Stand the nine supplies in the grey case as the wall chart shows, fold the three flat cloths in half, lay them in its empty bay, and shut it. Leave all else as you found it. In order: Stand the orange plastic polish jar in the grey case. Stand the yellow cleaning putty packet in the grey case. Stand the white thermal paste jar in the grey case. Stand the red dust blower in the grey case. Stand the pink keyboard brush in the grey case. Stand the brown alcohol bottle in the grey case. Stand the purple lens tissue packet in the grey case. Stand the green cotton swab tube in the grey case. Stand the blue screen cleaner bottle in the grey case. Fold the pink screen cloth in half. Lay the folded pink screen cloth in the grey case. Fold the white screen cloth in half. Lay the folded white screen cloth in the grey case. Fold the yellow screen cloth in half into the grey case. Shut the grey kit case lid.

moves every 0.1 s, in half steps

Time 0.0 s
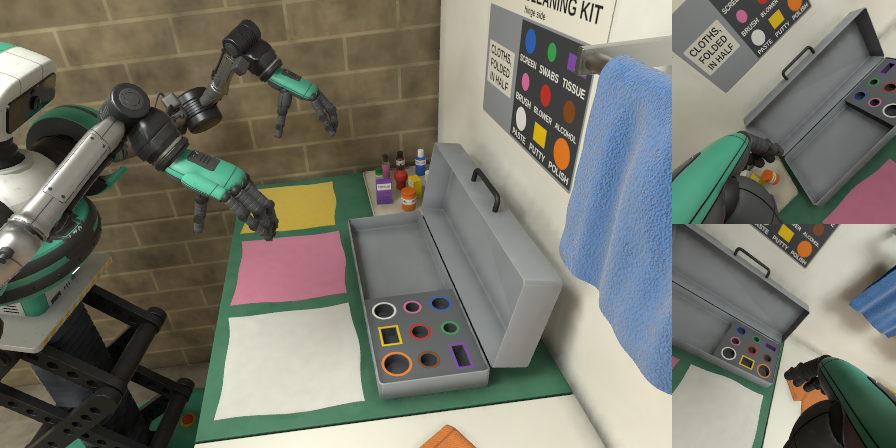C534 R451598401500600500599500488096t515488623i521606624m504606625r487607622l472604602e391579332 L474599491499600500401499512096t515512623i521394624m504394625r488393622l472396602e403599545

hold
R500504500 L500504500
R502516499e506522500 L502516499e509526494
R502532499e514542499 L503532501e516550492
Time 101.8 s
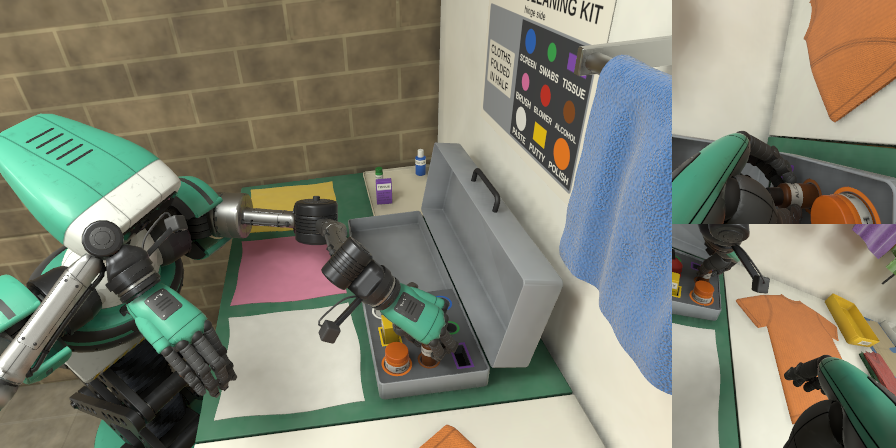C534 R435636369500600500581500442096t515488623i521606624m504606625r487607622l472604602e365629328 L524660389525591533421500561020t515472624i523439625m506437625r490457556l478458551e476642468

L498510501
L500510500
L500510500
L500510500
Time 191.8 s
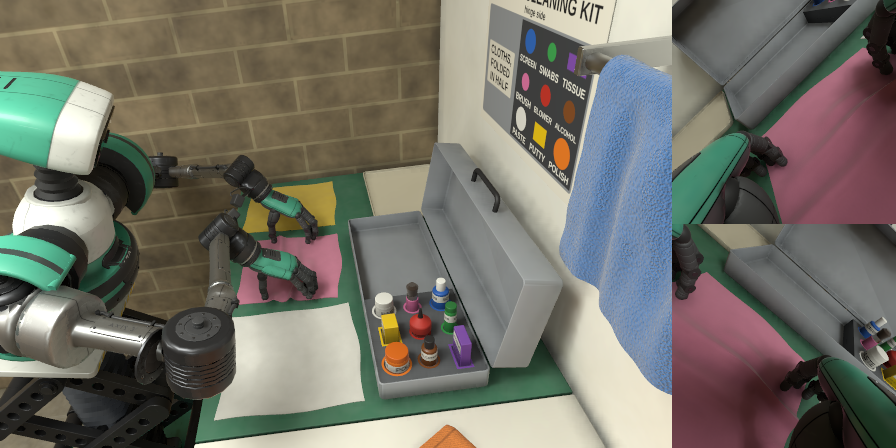C534 R456676451501600502599499513080t515499624i521586625m504603625r487592621l472594607e441622362 L455676502500600499401500512080t515500624i521413625m504399625r487409622l473404607e362644554

R500508500t500513501i500494500m500493501r500494500 L503508501t500493501i500503501m500504501r500505500l500506502
Rt501525499i500489499m500486500r500495500l500495501 Lt501479500i500507500m500509500l500505502
Rt503538496i500484498m500481500r500497500l500497500 Lt501465498i500512499m500513500l500503501
Rt503538495i500485498m500483500r500496500l500497500 Lt502461495i500515498m500513500
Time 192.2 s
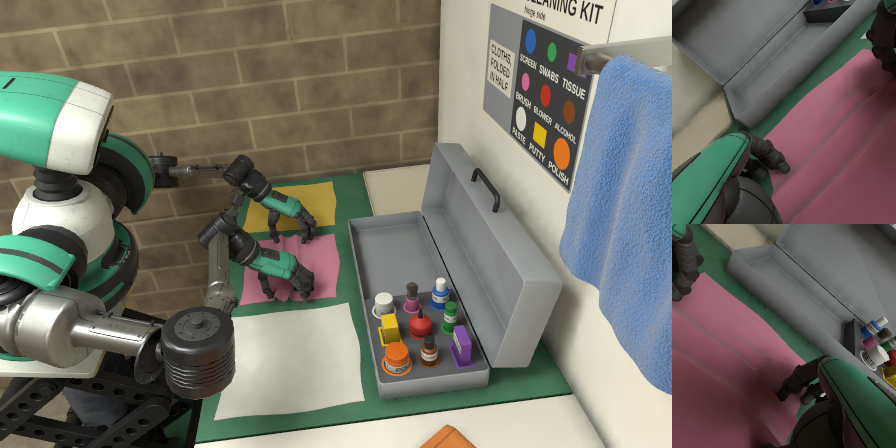C534 R455676451500600502599499513043t515522624i521569624m504591625r487585621l472587609e441622362 L454676502500600499401500512057t514488625i521425625m504408625r487413622l473411609e362644554

Rt503533492i500486497m500484499r500492500l500492500 L503508501t503463493i500514497m500513499r500505500l500505500
R502508499t501516495i500488498m500482499r500488500l500488500 L505508502t503469491i500515497m500516499r500511500l500510500
Rt500500501i500494500m500485500r500486500l500487500 Lt501490497m500515499r500515500l500514500
Rt499492503i500499501m500488500r500489500l500490500 Lt499504502i500504500r500513500l500512500
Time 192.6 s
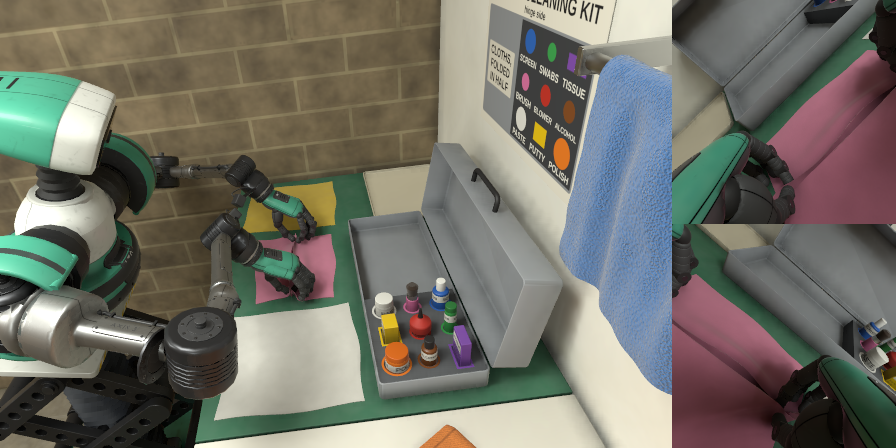C534 R457676451502600502599498513014t517541620i521559623m504582625r487571622l472573609e441622362 L456676502501600499401501512010t517455618i521440622m504419624r487426622l472424609e363644554

R493508498t499491503i500500501r500492500l500492500 Lt499510504i500499501m500509500r500510500l500509500
Rt499491503i500501501r500495500 L496506500t499511504i500498502r500506500l500506500
Rt499485503i500513502m500491500r500506500l500506500 Lt499509503i500497502m500505501
Rt499482502i500518501m500496500r500511500l500512500 L496508501t499507502r500502500
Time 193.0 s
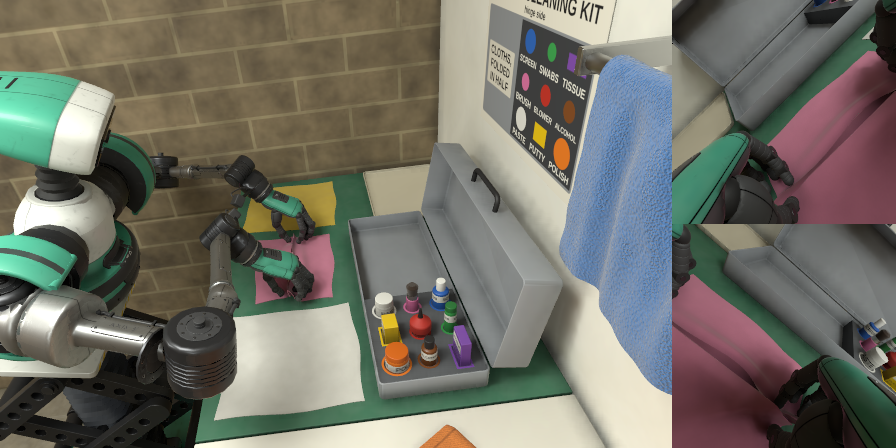C534 R457676451502600502599498513030t516529623i521567625m504580625r487569622l472572609e441622362 L456676502501600499401501512022t516467622i521438624m504422625r487434622l472432609e362644554

R500500500500500500500t499482502i500515501m500495501r500511500l500511500 L500500500500500500500l500501500
Rt499484501m500495500r500506500 Lr500501500l500501500
Rt499487501
Rt500490500r500501500 Lr500501500l500501500
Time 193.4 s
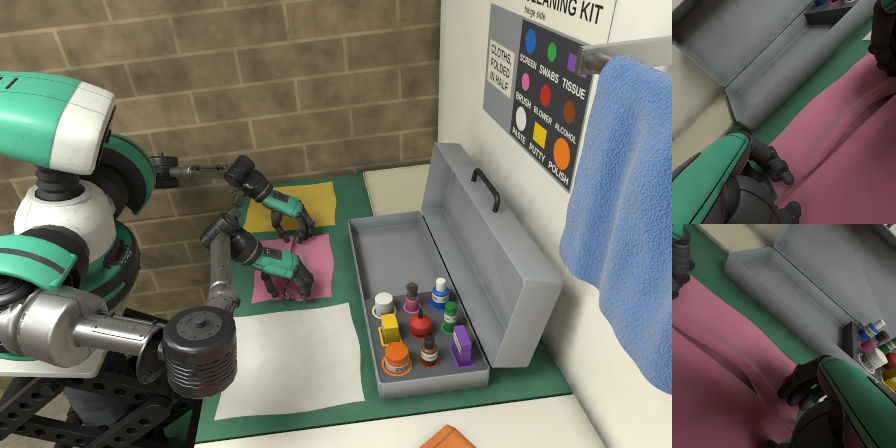C534 R457675451502600502599498513046t515515624i521577625m504576625r487578622l472580609e441622362 L456676502502600499401502512024t515470623i521437625m504424625r487435622l472433609e362644554

Rt500492500m499500500
Rm500502500
Lt500502501
Rt500497500m500502500 Li500499501
Rt500498500 Lt500503501
R497504499t500499500 L498504501r500501500l500501500
R498506501 Lt500502501m500503500
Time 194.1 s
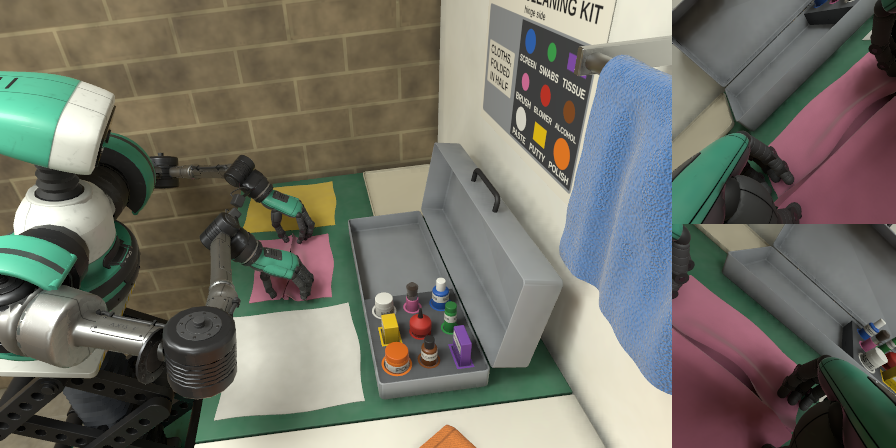C534 R457675451502600502599498513050t515512624i521577625m504577625r487578622l472580609e441622361 L456676502502600499401502512025t515471624i521437625m504425625r487436622l472433609e362644554

Rt500500501 L498506501l500501500
Lr500501500l500501500
Rt500501500 Li500501500l500502500
R499508498t500501500 Lr500501500
Rt501502500
Lm500503500r500501500
Rt500503500
R500508500 Lt500502500
Rt501498500i500506500m500505500r500506500l500506500 Lt500504501i500499501m500501500r500498500l500498500
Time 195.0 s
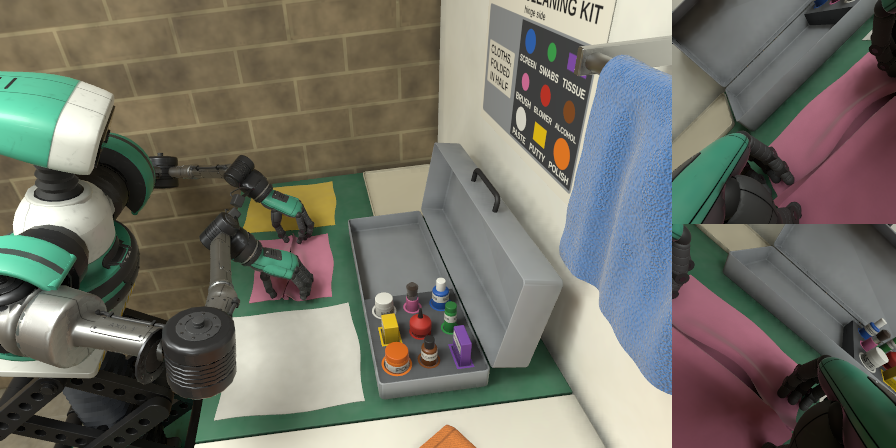C534 R457675451501600502599498513050t515514624i521578626m504578625r487578622l472580609e441622361 L456676502502600499401502512024t515471624i521437626m504425626r488438622l472436609e362644554

R500506500t501491500i500511500m501513500r500511500l501508500 Lt499516502i501485502m500490501r499484503l499486501
Rt501483500i500515500m501520500r500515500l501511499 Lt500530502i501466501m500476501r500473503l499470498
Rt501475498i500516500m501525498r500516500l501511497 Lt500536500i500460498m500475501r500461499l500470495
Rt501468495i500516499m500523498r500517500l500512495 Lt501540496i500469495m500476498l500478492
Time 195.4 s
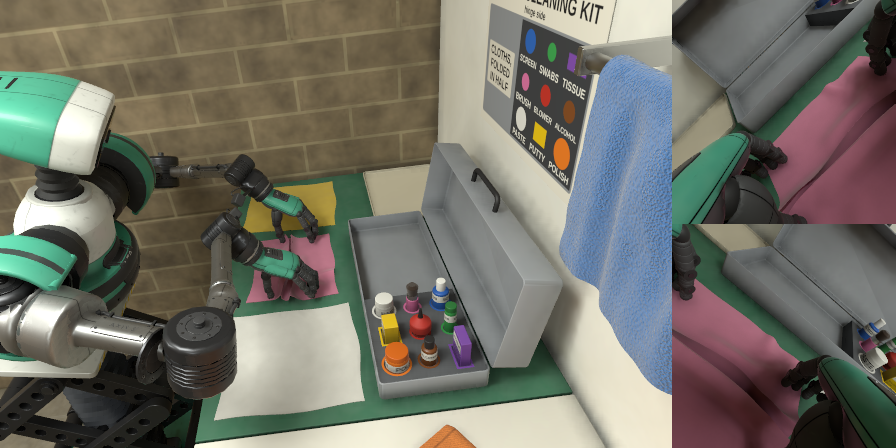C534 R457676451501600502599498513086t515500625i521598626m505603625r487598622l473595607e441622362 L456675502502600499401502512072t515488627i521401626m504401627r487402624l471405607e363644554

Rt501471493i500511499m499510500l499510495 Lt501539492i500487497m500488498r500484497l501489494
Ri500505499m499500501r500506500l499507496 Lt501533489i500497499m500495498l501493497
R497504499t500496498m500496501l499506497 Lt501520491l500494497
R500504500t499507503m500495501 Lt500501500m500501500
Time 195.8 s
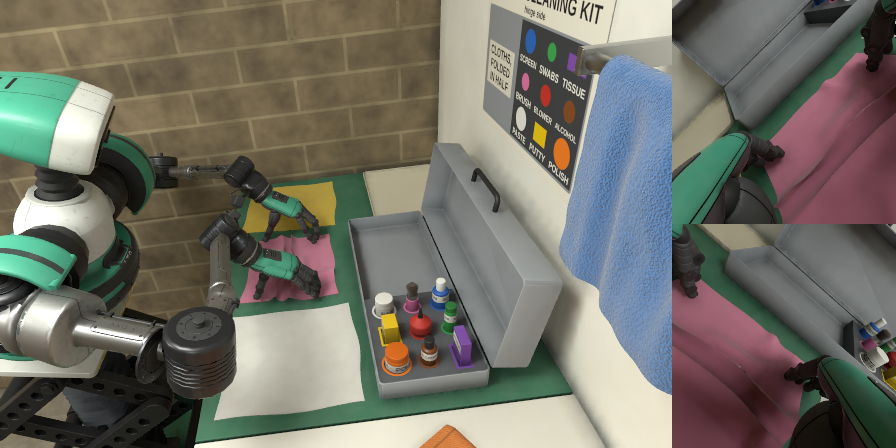C534 R457676451502600502599497513096t516478619i521605624m504610624r487607622l472602603e441622362 L455676502501600499401502512096t516527616i521398625m504392624r487393622l472396603e362644554

R500504500t499510504m500494501 L502504499t500489505
R498506501t499508503 Lt499487506i500496499m500502501
Rt500506502m500494502 L500506500i500495498
Rt500506502m500493502 Lt500494502i500495498
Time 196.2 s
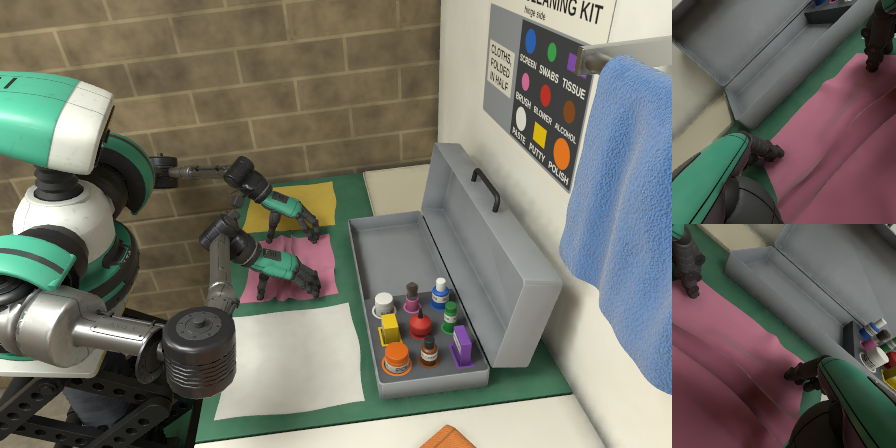C534 R457676451502600502599497513096t515484622i521605624m504610625r487607622l472605602e441622362 L455676502502600499401502512096t515517621i521397625m504392625r487393622l472395602e362644554

R502508499t500506502 Lt500494502i500497499m500502501
Rt500506502m501492501 Lt500493502i500497499
Rt500507503m501492502 Lt500492502m500503501
Rm501491502 Lt500492503
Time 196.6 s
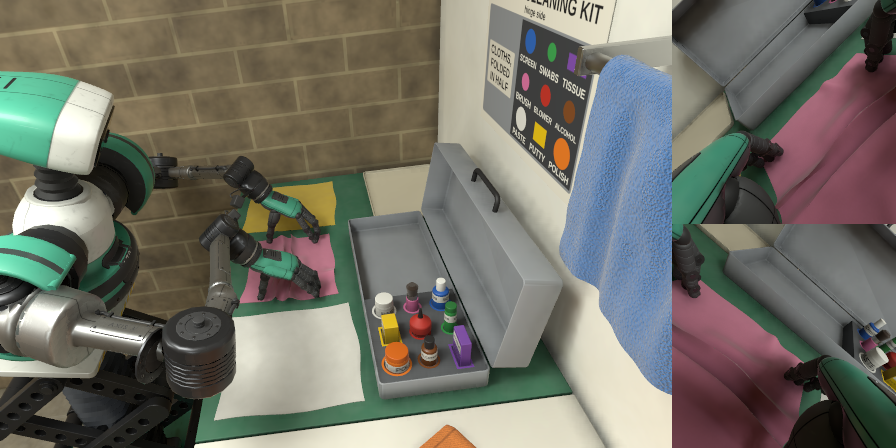C534 R457676451503600502599497513096t515485622i521605624m504609625r487607622l472605602e441622362 L455676502502600499401502512096t515515622i521394624m504392625r487393622l472395602e362644554

Rt500508503 Lt500492503
R499508498t500508503m501491501 L503506501t500492503m500504501
Rt500508503 Lt500492502
R500506500t500509503m500490502 L503506501t500492502
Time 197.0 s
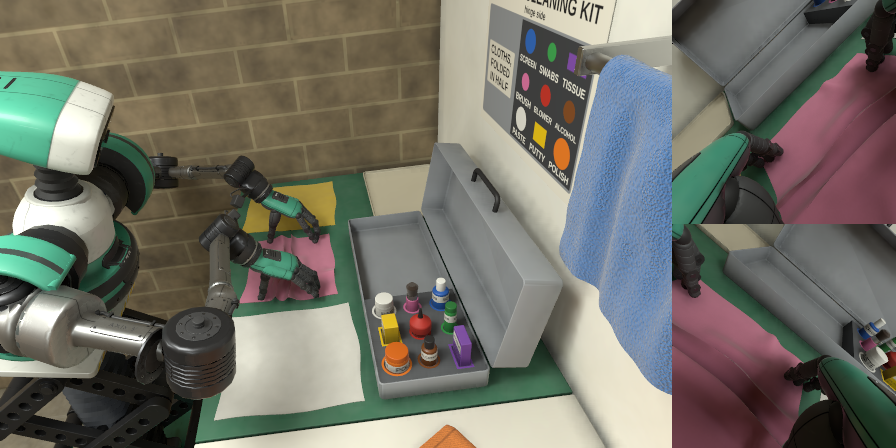C534 R457676451502600502599497513096t515486622i521605624m504607625r487607622l472605602e441622362 L455676502501600499401501512096t515514622i521394624m504393625r487393622l472395602e362644554

Lt500491503
L503504501
Rt500508502m500492501 Lm501504501
Rt500507502 Lm501504501
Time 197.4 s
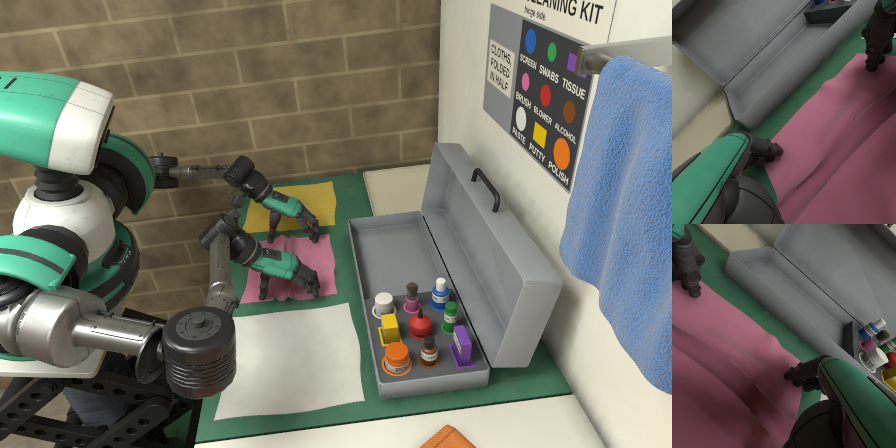C534 R457676451502600502599497513096t515488623i521605624m504606626r487607622l472605602e441622362 L455676502501600499401501512096t515513623i521394624m504393625r487393622l472395602e362644554

Lt500492502
hold
Lm500504501
hold
Rt500506502
Rm500494501 Lm500504501
hold
Rt500507502 Lt499491502i500501500m500504500r500501500
R499506498t500509501i500494501m500499500r500494500l500496502 L500502500t500494502i500506502m500507500r500506500l500504502
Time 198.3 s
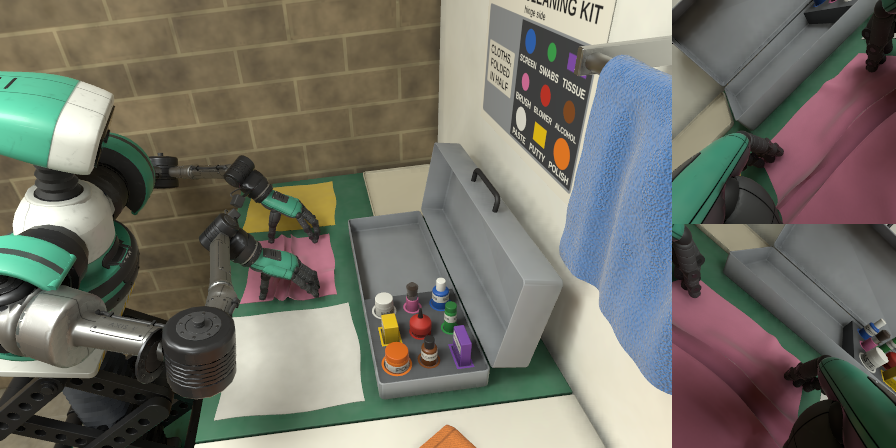C534 R457676451502600502599497513096t515489623i521605625m504606625r487606622l472604602e441622362 L455676502501600499401501512096t515511623i521395624m504394625r487394622l472396602e362644554

R499500498t500512501i500489501r500488500l501491505 L500496500t500496501i500508501m500512500r500512500l501509505
R501490497t500503501i500497501m500497500r500493499l500495503 L497488499i500507501m500511500r500511500
R501480497t500516503i500493501m500491500r500495499l500496502 L497478497499500503500m500505500r500504500
R499474498t501529501i499485501m500488500r500497500l500497501 L495472498i500504500m500502500r500502500l500502501
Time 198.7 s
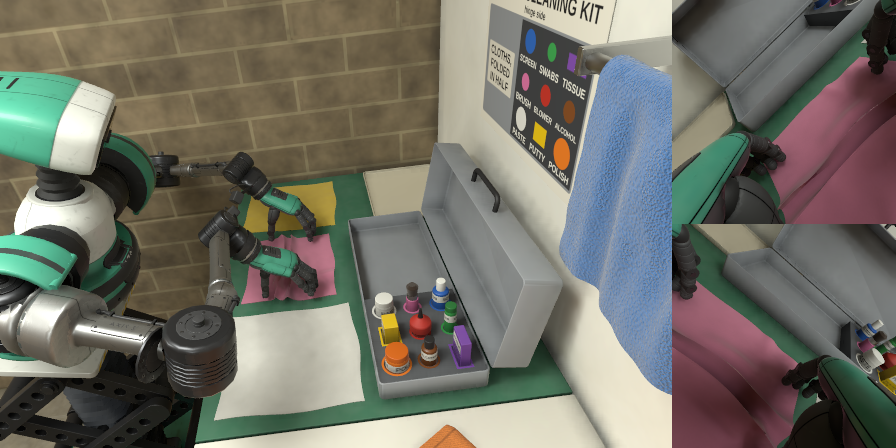C534 R457673451502600502599498513080t515502626i521594627m504600625r487596621l472596607e441621361 L455673502500600499401500512088t515507624i521403626m504406625r487405622l473404607e363643555

R497472499499500503500t502537499i499480500m500488500 L493470498t500498501i500499500r500502500l500502501
R497476499t500490498i500505499m500498500 L493476498t500484502i500506501m500504500r500504500l500503501
R497480499t499479498i501510498m500501500 L495482498499500503500t500497500i500501500m500501500r500500499l499500500
R497488499500502500500m500501500 L499488498t500500499i500502499m500499500r500499500l500499499
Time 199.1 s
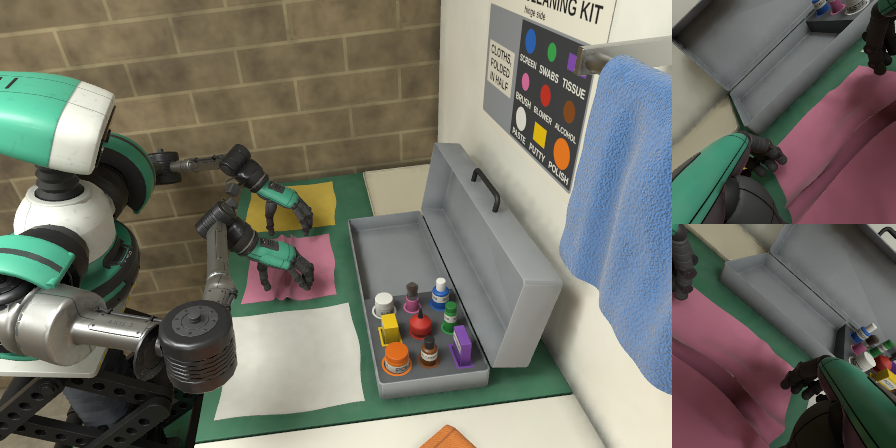C534 R456669450501600502599499513074t515504625i521592626m504594625r487594622l473591608e442619361 L453668501499600498401499512077t515499625i521407626m504408625r487407621l472406607e364642555

Ri500502499 L500494500t500503499
Ri500501500 Lt500495501i500501500m500501500l500499500
Rt500499500 Lt500481501i500508501m500505500
Rt500500501i500499500m500499500r500499500l499503499 Lt500501499i501500500m499500500l500501501
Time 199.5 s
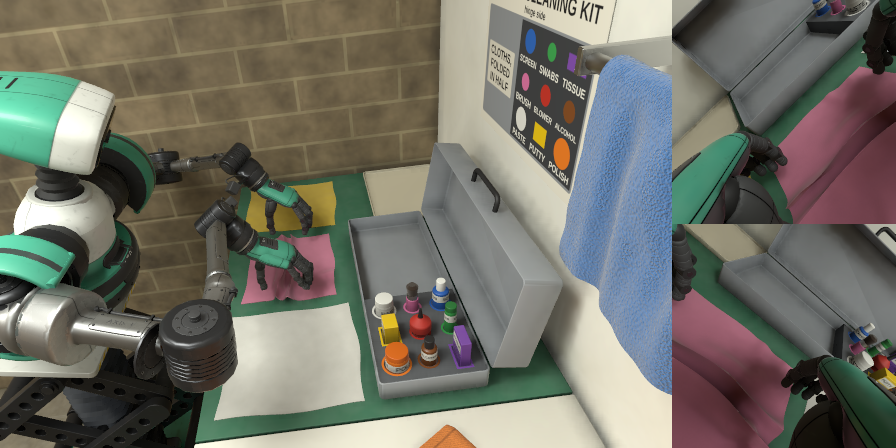C534 R456668450501600502599499512078t515501624i521593625m504593625r487594622l473591608e442619361 L453668501499600498401499512065t515490626i521411626m504410625r487406622l472405607e364641555

Rt500495500i500505500m500505500r500505500l499506497 Lt500508499i500496500m500497500r500498500l500499500
R498502501499498503500t500490499i500509500m500510500r500511500l500507497 L497500499501500502500t500516498i500489499m500491500r500493500l500495498
R496502501498498507500t500488498i500509500m500512500l500511495 L496502500502500506500t500514498i500489499m500488500r500489500l500492496
R496502501497500510500r500507500 L494502500503500507500t500510498i500490498m500489499r500490500
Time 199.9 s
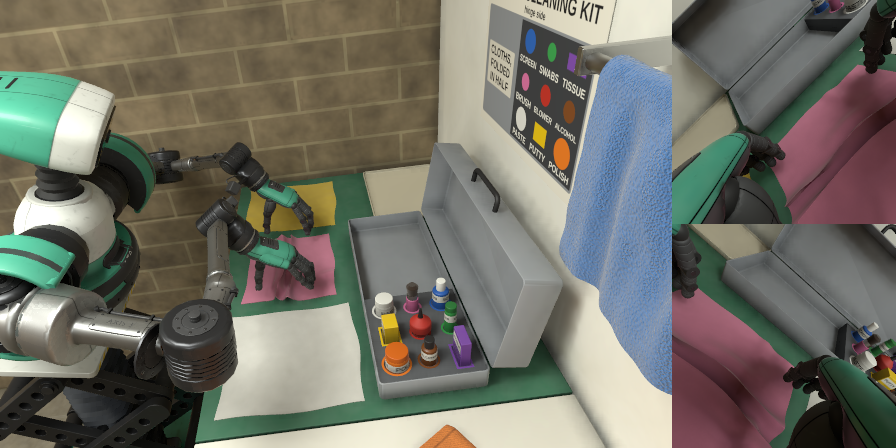C534 R455669451498600501599502513096t515490623i521603625m504604625r487604622l473600604e442619361 L453668501496600499401496512095t515509624i521398625m504398626r487397622l472399604e365641556

R496502501497500510500i500503499l499506497 L494504500504500509500t500506499i500494499m500493500l500494497
R494502502497500510500r500502500 L493502498504500509500m500497500
R494502502497500510500 L493504498504500509500
R496504501497500510500 L495506498501500508500
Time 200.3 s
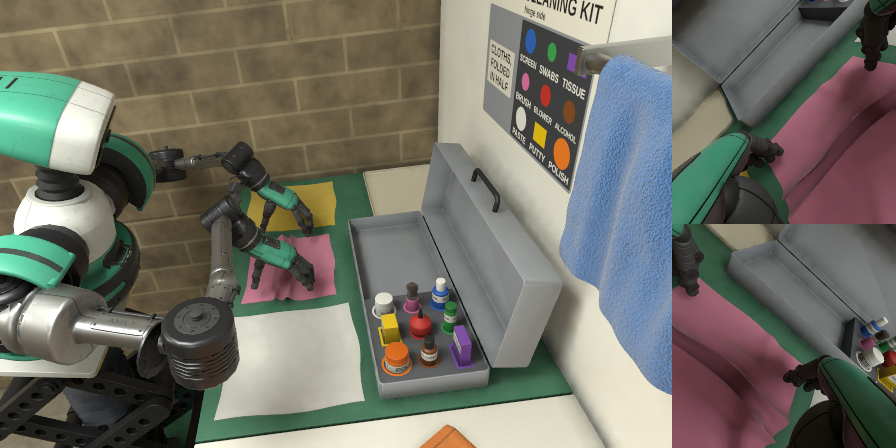C534 R454669451491600499599509513096t515487623i521602626m504606625r487607622l472604602e442619363 L451669501490599502401490512096t515512623i521394624m504393625r487393622l472396603e368640556

R498508501498500507500i500504499 L497510499
R498514501 L498512501501500502500
R498514501 L498514501
R500512500 L500512500
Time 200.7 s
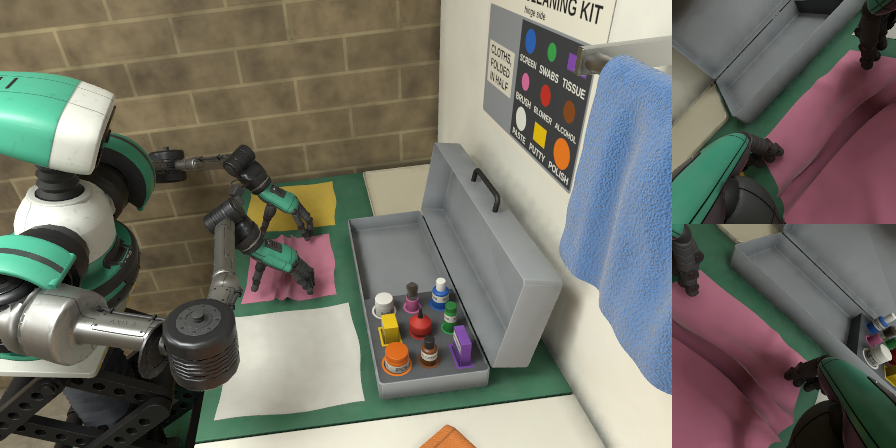C534 R454672451488599499599512513096t515487623i521605624m504606625r487607622l472604602e442620363 L451672501488599502401488512096t515512623i521394624m504393625r487393622l472396603e368641556

R499508498
hold
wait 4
R500500500 L500502500
R500502500 L498504501
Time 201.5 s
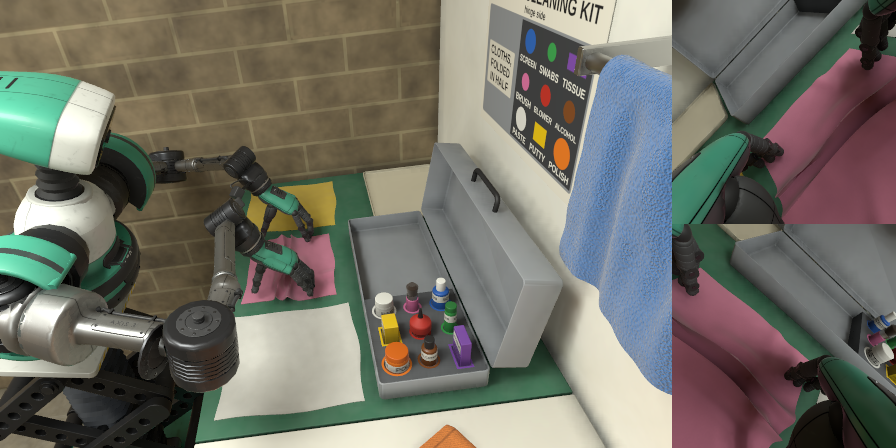C534 R454672451488599499599512512096t515487623i521606624m504606625r487607622l472604602e442620363 L451672501488599502401488512096t515512623i521394624m504393625r487393622l472396603e368641555

R500504500 L497504499
R498506501 L500504500
R498506501 L500504500
R500504500 L500504500
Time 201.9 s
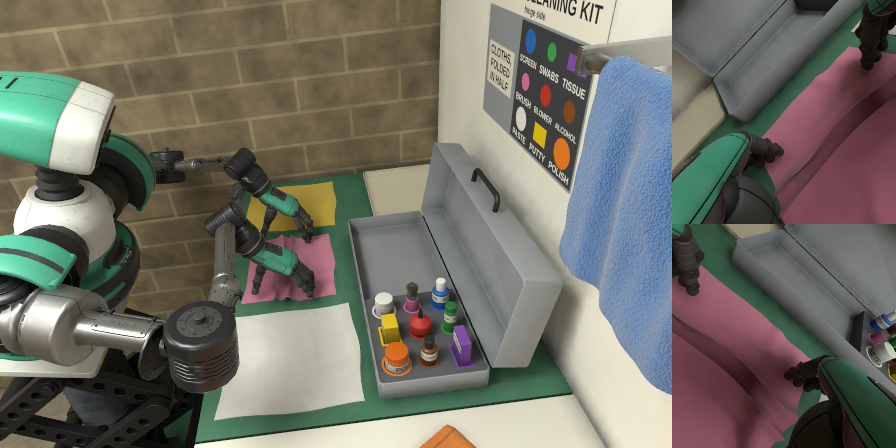C534 R454674451488599498599512513096t515487623i521606624m504606625r487607622l472604602e442621363 L451673501488599502401488512096t515512623i521394624m504393625r487393622l472396603e367641555

R500504500 L498504501
R500506500 L498504501
Rm500501500 L500504500
L500504500
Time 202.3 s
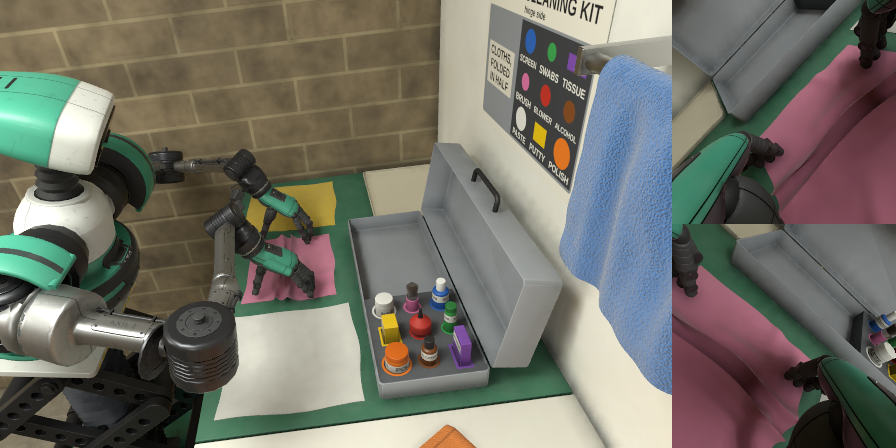C534 R454674451489599499599511512096t515487623i521606624m504605625r487607622l472604602e442621363 L451674501489599502401488512096t515512623i521394624m504393625r487393622l472396603e367641555

L500504500
Rm500502500
hold
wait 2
R502504499 L502504499
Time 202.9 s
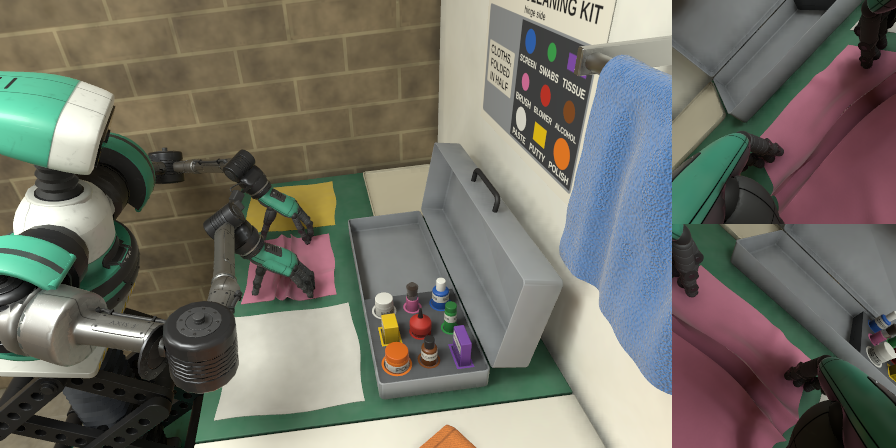C534 R454674451489599499599511513096t515487623i521606624m504606625r487607622l472604602e442621363 L451674501489599502401489512096t515512623i521394624m504394625r487393622l472396603e366641555

R506504500m500502501 L506504500
R511504500 L509504501
R511504500 L512506502
R513506501m500505500 L512506502m500497500
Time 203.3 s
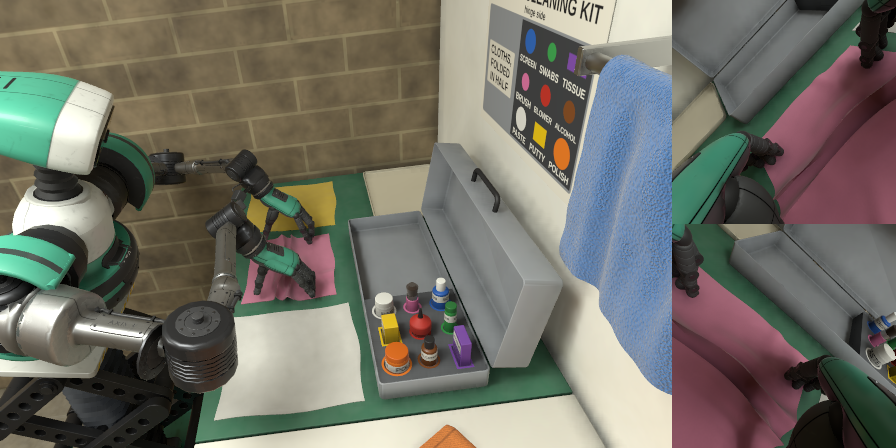C534 R455674451489599499599511513096t515487623i521606624m504602626r487607622l472604602e442621363 L452674501489599502401489512096t515512623i521394624m505399626r487393622l472396603e368642555

R513506501m500507499 L512506502
R515506500m500510499 L513506501m500493499
R515506500m500511498 L514506503m500491499
R515506500m500512498 L514506503m499490499
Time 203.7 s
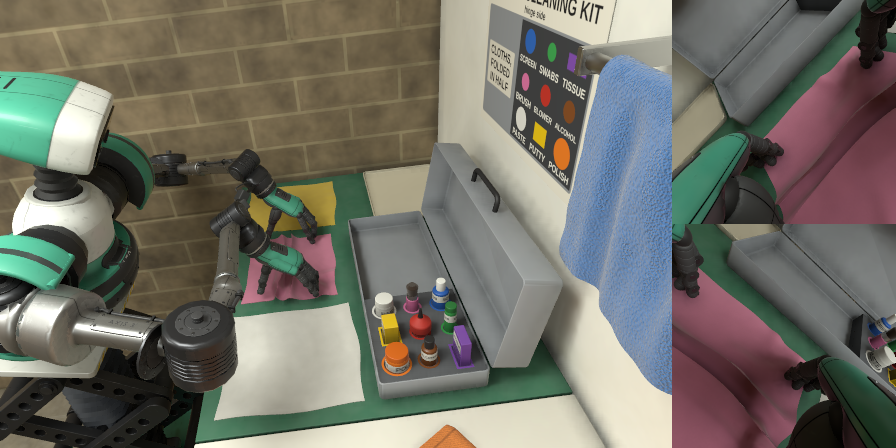C534 R457674451489599499599511513096t515487623i521606624m504602626r487607622l472604602e442621363 L454674502489599502401489512096t515512623i521394624m505399626r487393622l472396603e369643554

R515506500m500513498 L513506501m499488499
R515506500m500512498 L513506501m499488499
R515506500 L513506501m499488498
R515506500 L514506503m499489498
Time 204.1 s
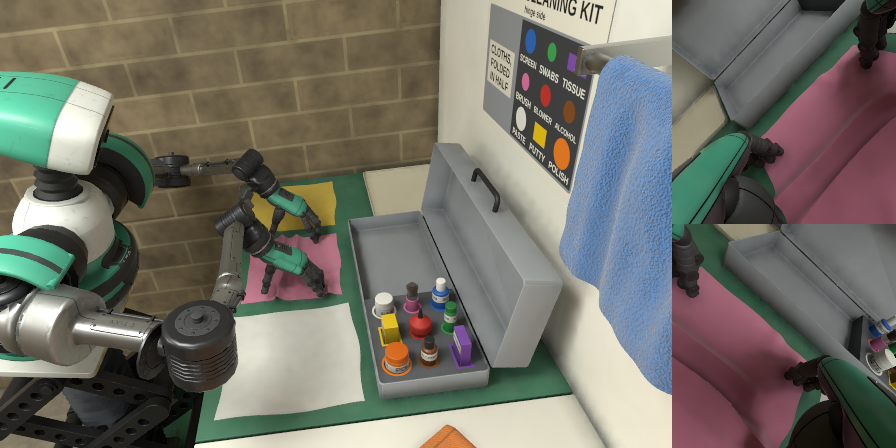C534 R459674451489599498599511513096t515487623i521606624m504607625r487607622l472604602e442621363 L456674502489599502401489512096t515512623i521394624m504394625r487393622l472396603e371644554

R515506500 L514506503m499490498
R513506501 L514506503
R513506501 L513506501
R512506502 L509506501
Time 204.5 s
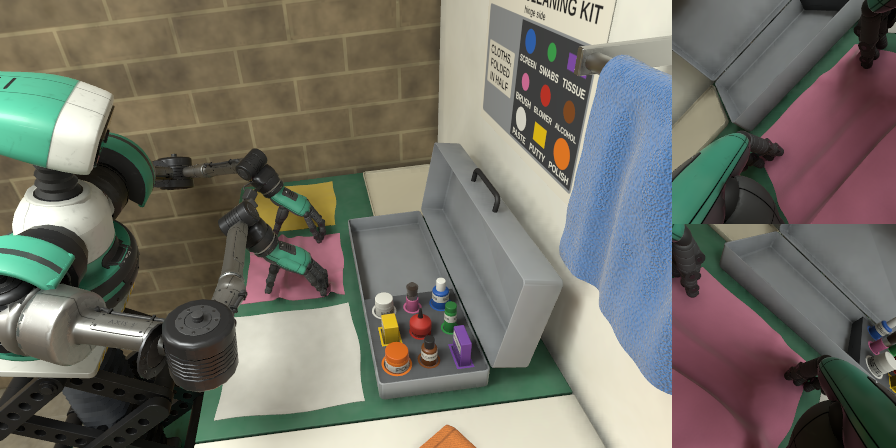C534 R461674452489599499599511512096t515487623i521606624m504608625r487607622l472604602e442621363 L458674502489599502401489512096t515512623i521394624m504391625r487393622l472396603e373645553

Rm500507499 L507506502m499495500
Lm499496500
hold
Rm500506499 L503506501m499496499
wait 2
Rm500506499 Lm499497500
R504504499m500505499
R502502499500500500500 L501502502500500500500
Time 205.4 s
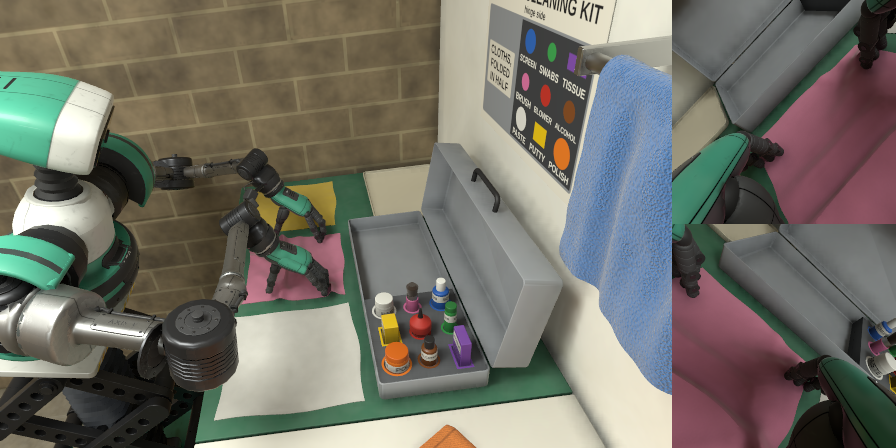C534 R461674452489599499599511512096t515487623i521606624m504608625r487607622l472604602e442621363 L459674502490599502401490512096t515512623i521394624m504392625r487393622l472396603e373646553

R500500500501500497500 L498498501499500496500m499498500
R496494500502500493500 L496494501497498493500
R492492501502500488500m500500501 L492492501498498490500m500502500
R492494501502500488500m500496501 L491492499498500490500m501503500
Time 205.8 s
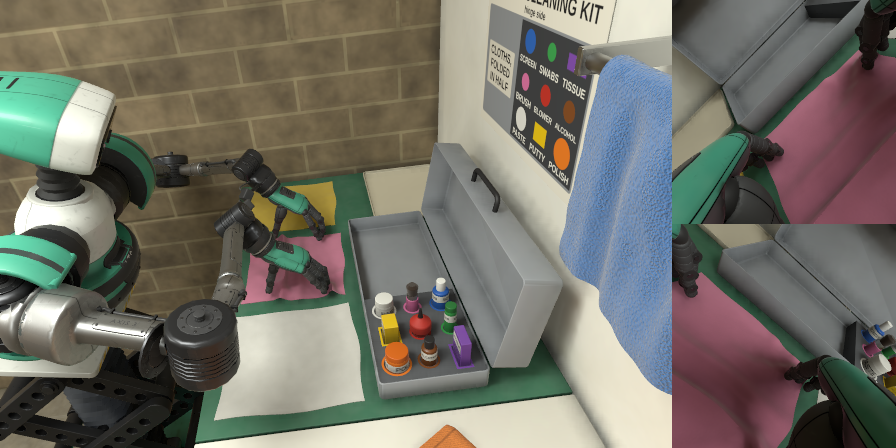C534 R461673452496600500599504512096t515487623i521606624m504612625r487607622l472604602e442620363 L458673502496600501401496511096t515512623i521394624m503391625r487393622l472396603e370644554

R492500501502500488500m500495501 L493498498497500488500
R496504500502500488500m500496500 L497502499499500487500
R497504499500500489500 L498506501500500489500m500501500
R497504499501500491500m500499500 L498504501499500492500
